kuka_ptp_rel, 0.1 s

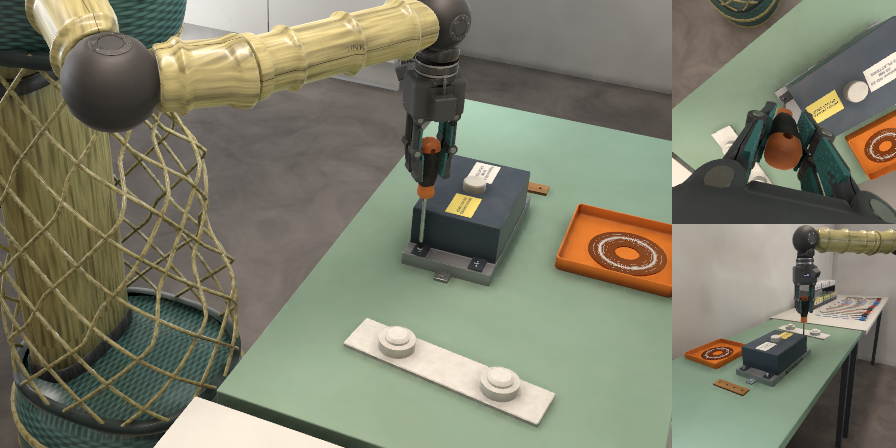R joints 75 43 98 103 -102 -90 111, 737 -154 1012, 0 0 -100, 78 63 0, 31. Torso joints 802. Camera 1088 -1362 1701, -32 78 -54, 92 40 3

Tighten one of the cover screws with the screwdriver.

PTP_REL {A1 -0.73, A2 -0.05, A3 0.87, A4 0.05, A5 -0.43, A6 -0.45, A7 10.90}
GRIP(21.1)
SET_torso({t1 0.8})
